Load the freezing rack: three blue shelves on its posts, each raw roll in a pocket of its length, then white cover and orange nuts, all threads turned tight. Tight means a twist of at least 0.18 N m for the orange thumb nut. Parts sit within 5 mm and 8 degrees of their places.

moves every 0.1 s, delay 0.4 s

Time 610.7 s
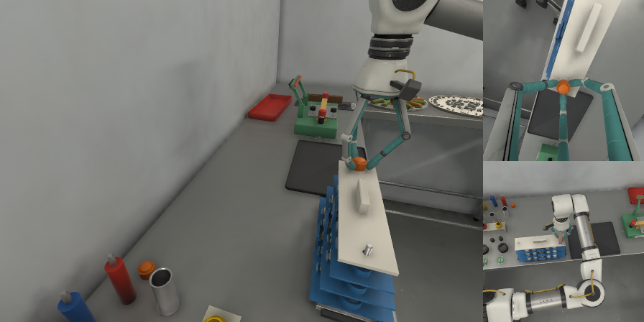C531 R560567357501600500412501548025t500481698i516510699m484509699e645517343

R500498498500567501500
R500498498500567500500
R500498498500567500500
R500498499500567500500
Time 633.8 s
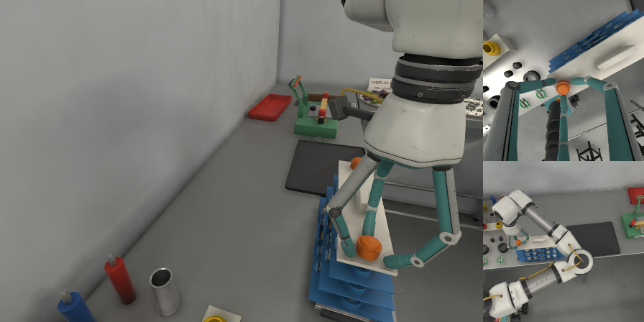C531 R542567303500600500597500526038t500474699i522513699m478513699e615515348

R501499498500430500500
R500498499500430500500
R501499499500430500500
R500499499500429500500
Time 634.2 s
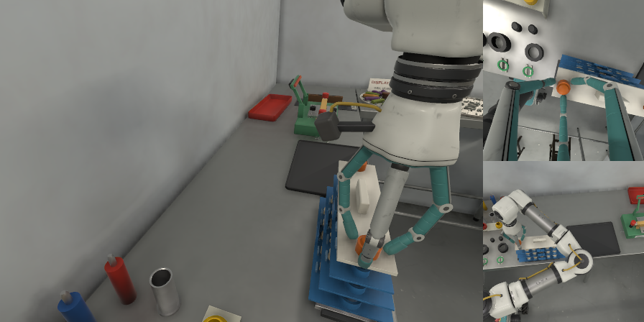C531 R541567304500600500548500588038t500474699i522513699m478513699e615516348

R500499498500429500500e503500500
R500499498500429500500
R500499498500430500500t500502500i498499500m502499500
R501499499500430500500t500504500i496498500m504498500
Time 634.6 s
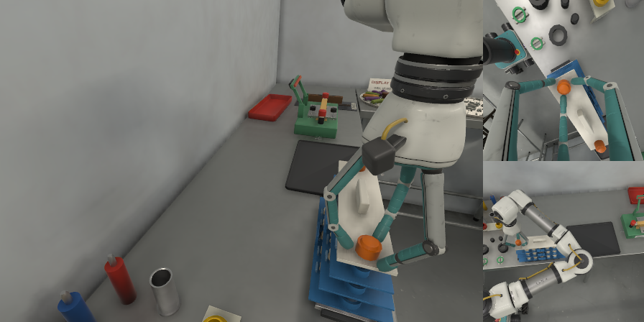C531 R542567304500600500470500595038t500474699i522513699m477513699e615516348

R501499499500434500500
R501499499500452500500t500504500i496498500m504498500
R500498498500474500500t500504500i497498500m504498500
R500498498t500501500i498498499m502499500
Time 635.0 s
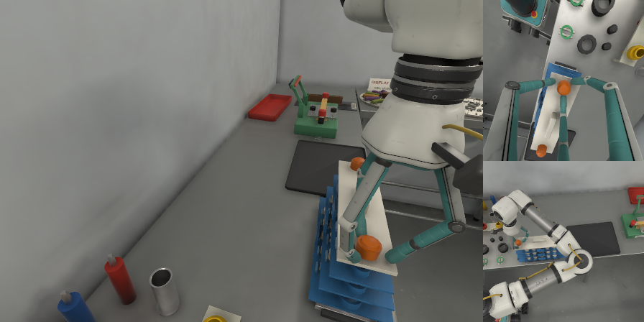C531 R541567303500600500410500543038t500475699i522512699m478513699e615516348

Rt500506498i490493496m510495497
Rt500514495i480488492m520489492
Rt500519492i473484488m527485488
R501498499500512500500
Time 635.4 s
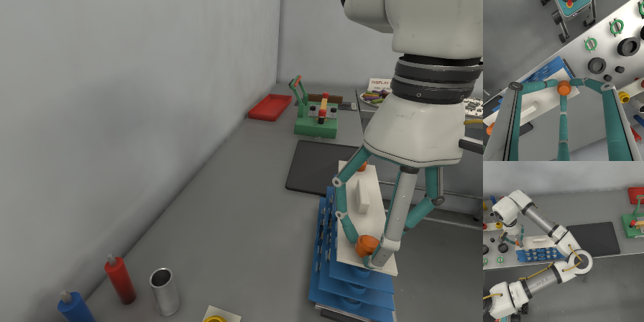C531 R542567304500600500401500484028t500480699i518511700m482510699e615517348

R501498499500533500500t500517494e506497500
R501498499500554500500
R500498498501566500500m525485489
R501498498501569500500
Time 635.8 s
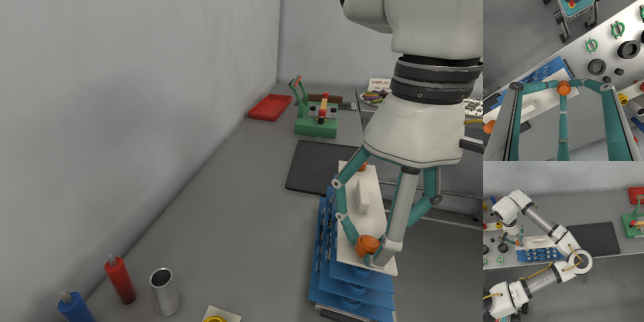C531 R542567304500600500401500485023t500483697i516510699m484509699e614517348

R501498498500570500500
R501498499500570500500e505498500
R501498499500571500500
R501498499500571500500i472486488m524485489
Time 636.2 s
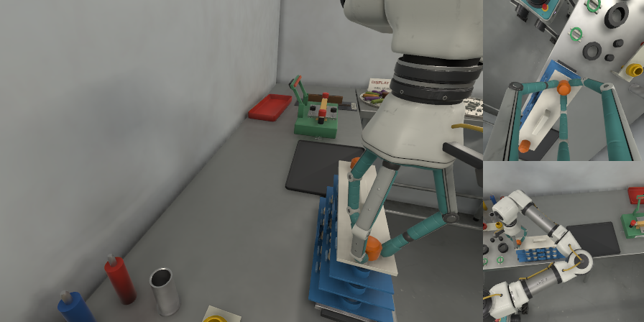C531 R541567304500600500408500540023t500483697i516509699m484509698e615517348

R501498499500571500500
R501498499500571500500
R501498499500571500500e505498500
R501498499501570500500
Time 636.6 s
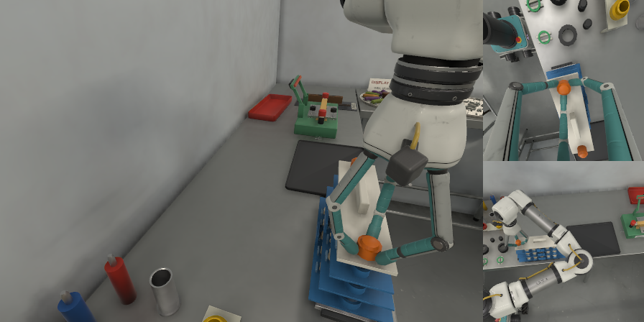C531 R541568304500600500475500597023t500483698i516509699m485509698e615516348

R501498499501570500500
R501498499500570500500i472488488m523486490
R501498499500571500500e505497500
R501498499500571500500
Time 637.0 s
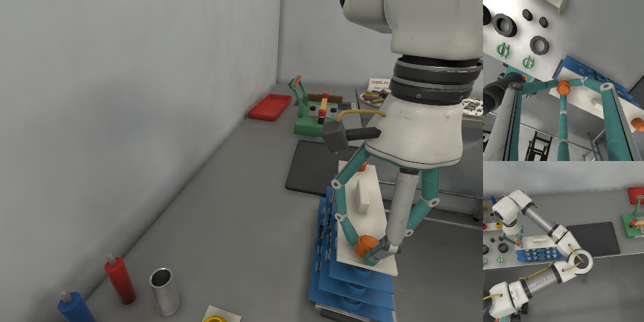C531 R541568304500600500545500590023t500482698i516509699m484508698e615516348

R501497498500571500500
R501498498500571500500
R501497498500571500500
R501497498500570500500i474487489m525487489
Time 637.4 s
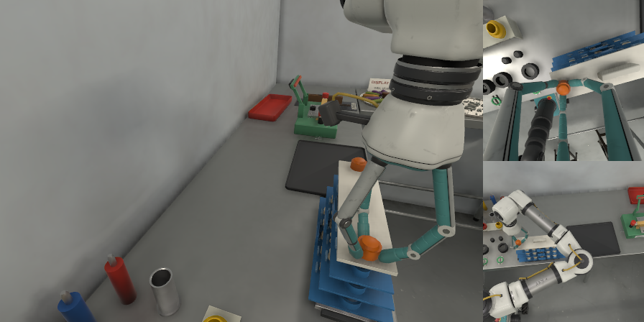C531 R541568304500600500595500530023t500482698i515509698m484508698e615516348

R501497498500570500500e505497500
R501498498500570500500
R501497498500571500500
R501497498500571500500
